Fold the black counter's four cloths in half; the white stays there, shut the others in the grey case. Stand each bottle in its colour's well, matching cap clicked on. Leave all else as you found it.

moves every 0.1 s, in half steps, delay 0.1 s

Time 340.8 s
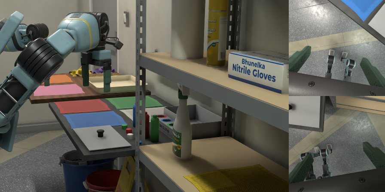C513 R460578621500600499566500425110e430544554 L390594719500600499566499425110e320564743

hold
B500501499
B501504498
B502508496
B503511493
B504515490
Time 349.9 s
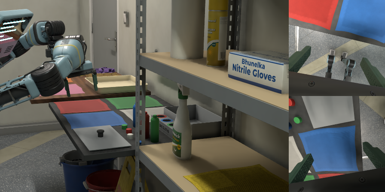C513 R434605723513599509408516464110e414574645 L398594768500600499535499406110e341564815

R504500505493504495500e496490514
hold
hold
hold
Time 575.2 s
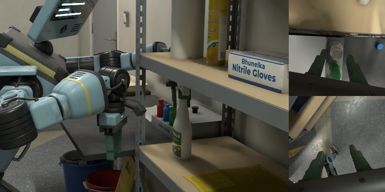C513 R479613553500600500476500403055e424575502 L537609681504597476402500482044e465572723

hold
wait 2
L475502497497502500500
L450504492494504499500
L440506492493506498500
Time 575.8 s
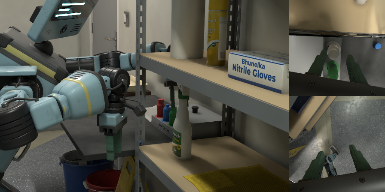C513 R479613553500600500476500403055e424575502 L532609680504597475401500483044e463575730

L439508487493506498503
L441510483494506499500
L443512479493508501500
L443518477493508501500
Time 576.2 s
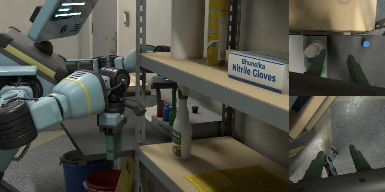C513 R479613553500600500476500403055e424575502 L519611677504595470401501488047e459581741

L440530473496508501500
L438540470496510501500
L441546468496510501500
L448550470496510501500
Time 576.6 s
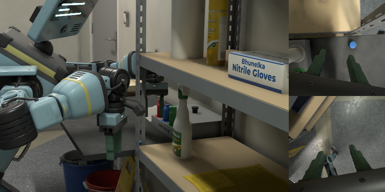C513 R479613553500600500476500403055e424575502 L506619671502594466400500494047e456588746

L455550472496508501500
L463548476497506500500
L473544478
L479542481
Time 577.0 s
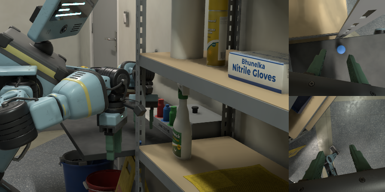C513 R479613553500600500476500403055e424575502 L498629666501593464400500499047e454595747

L483540482
L491524489
L498510497
hold
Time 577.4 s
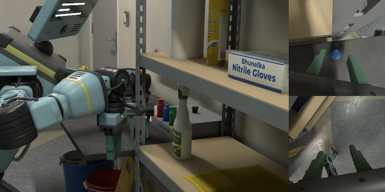C513 R479613553500600500476500403055e424575502 L496635663501593464400500499047e454598746

hold
L502510499
L502522499500500500497
L502524499
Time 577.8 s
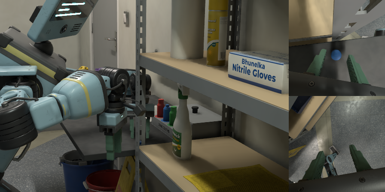C513 R479613553500600500476500403055e424575502 L496637663500593464400500499044e453600746

L502520499
L500516500
L500512500500500500496
L500508500
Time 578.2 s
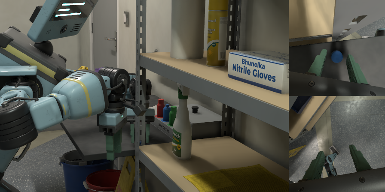C513 R479613553500600500476500403055e424575502 L496640663500593464400500499040e453601746

L500506500
hold
hold
L500500500500500500460
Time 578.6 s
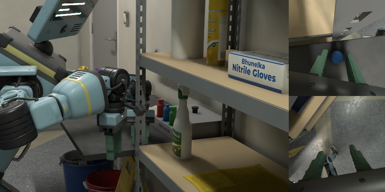C513 R479613553500600500476500403055e424575502 L496641663500593464400500499040e453602746

hold
hold
hold
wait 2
L500480503
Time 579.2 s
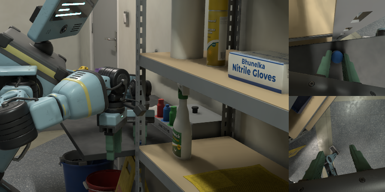C513 R479613553500600500476500403055e424575502 L496641663500593464400500499024e453602746

L501460507
L501452514
L502454519
L504454525
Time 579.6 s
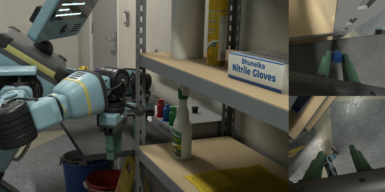C513 R479613553500600500476500403055e424575502 L496632666501593464400500499024e453597748

L505454529
L508454539500496500500
L512452554500490500500e486468534
L517450573500488500500
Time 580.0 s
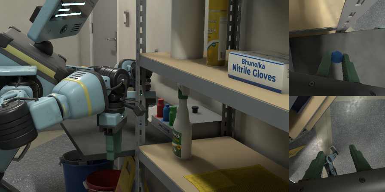C513 R479613553500600500476500403055e424575502 L498622674502593464400500495024e451592753

L521450588500488500500
L528452596500488500500
L532458595501488502500
L537468585501490502500
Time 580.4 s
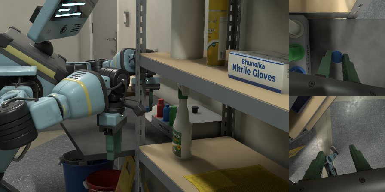C513 R479613553500600500476500403055e424575502 L504612694505593464401500486024e446586761

L542480572500490500500
L548492557
L554498549500496500500
L557502542
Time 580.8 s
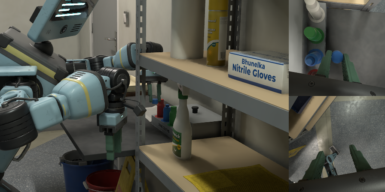C513 R479613553500600500476500403055e424575502 L514609707506593464402500482024e446583761

L556502538
L547502529
L532502521
L516506510
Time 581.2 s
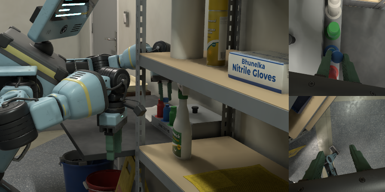C513 R479613553500600500476500403055e424575502 L524610714506593465402500481024e450581756

L505508503
L502510499
L500510500
L500508500
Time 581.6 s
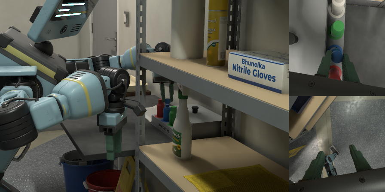C513 R479613553500600500476500403055e424575502 L525611714507593465402500481024e451582756

hold
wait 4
L499502498
L498504501
L498506501
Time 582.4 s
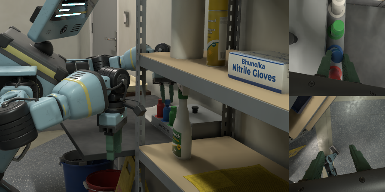C513 R479613553500600500476500403055e424575502 L525612714507593465402500481024e450582756

L500506500
L500506500
L500506500
hold
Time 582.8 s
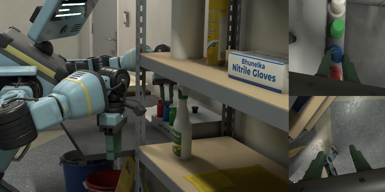C513 R479613553500600500476500403055e424575502 L525613714507593465402500481024e450583757

hold
hold
L500502500
L500506500
L500508500
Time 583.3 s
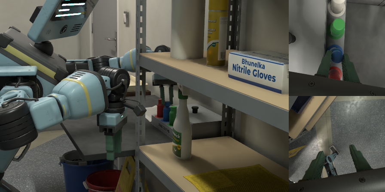C513 R479613553500600500476500403055e424575502 L525614714507593465402500481024e450583757

L500508500
L500508500
L500510500
L500514500
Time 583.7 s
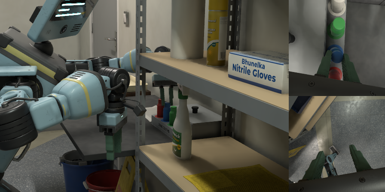C513 R479613553500600500476500403055e424575502 L525615714507593465402501481024e450584757

L500518500
L500522500
L500524500
L500528500
L500532500
hold
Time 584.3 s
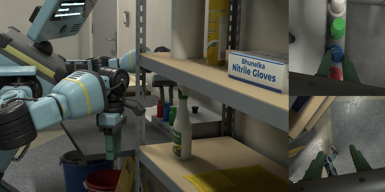C513 R479613553500600500476500403055e424575502 L525615714508593464402501481024e450584757

hold
L500524500
L500518500
L500510500
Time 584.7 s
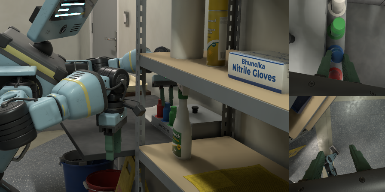C513 R479613553500600500476500403055e424575502 L525615714508593464402501481024e450584757

L500504500
L500496500
L498492501
L500490500
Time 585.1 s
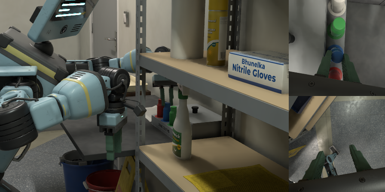C513 R479613553500600500476500403055e424575502 L525615714507593465402500481024e450583757

hold
hold
hold
L500504500
L500506500
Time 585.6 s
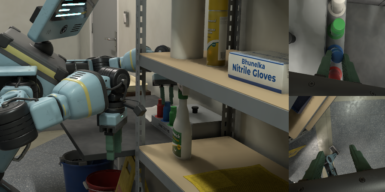C513 R479613553500600500476500403055e424575502 L525614714507593465402500481024e450583757

L500506500
L500504500500500500516
hold
hold
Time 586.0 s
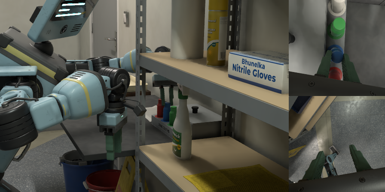C513 R479613553500600500476500403055e424575502 L525615714507593465402500481033e450584757

hold
hold
hold
L500486500
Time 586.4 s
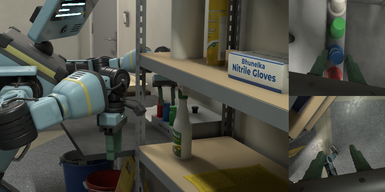C513 R479613553500600500476500403055e424575502 L525615714507593465402500481040e450584757

L500472500500500500504
L500466500
L497468500500500500508
L488468497
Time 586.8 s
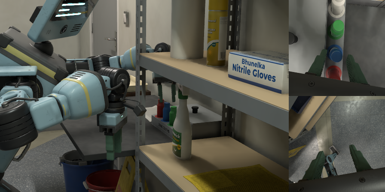C513 R479613553500600500476500403055e424575502 L525610714507593465402500481050e451580756

L474468493500500500507
L453468489
L436470484500500500507
L429472482
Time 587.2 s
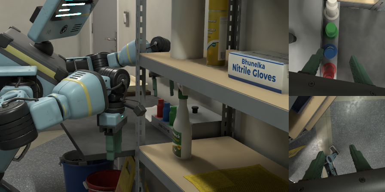C513 R479613553500600500476500403055e424575502 L518603712507593465402500481065e446579762

L425476480500502500511
L423480480
L421484478498500501511
L418486478
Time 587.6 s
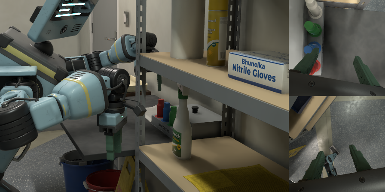C513 R479613553500600500476500403055e424575502 L501598708507593465402501482084e439580769

L416488478500500500511
L414490476
L417494477500500503506
L423498477e474490518
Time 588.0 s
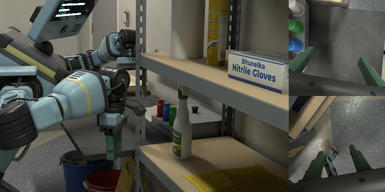C513 R479613553500600500476500403055e424575502 L483595703508593465402501481104e433580775

L430500479498502501505e474492518
L434498481
L439500482
L463500489500500500500
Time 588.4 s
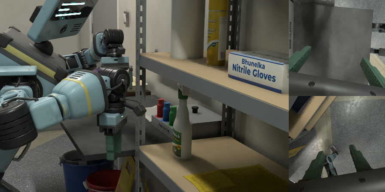C513 R479613553500600500476500403055e424575502 L468595699507593465402500482110e428578778

hold
L500500500
hold
hold
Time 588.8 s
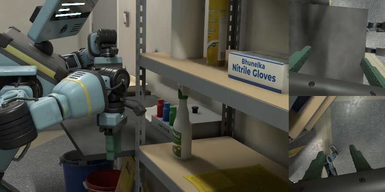C513 R479613553500600500476500403055e424575502 L465595698507593465402500482110e427578778

hold
hold
hold
hold
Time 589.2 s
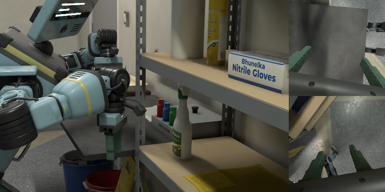C513 R479613553500600500476500403055e424575502 L465595698507593465402500482110e427578778

hold
hold
hold
hold
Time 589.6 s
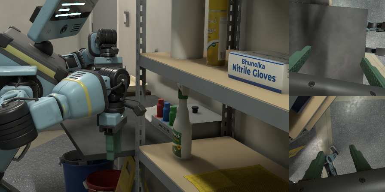C513 R479613553500600500476500403055e424575502 L465595698507593465402500482110e427578778

done
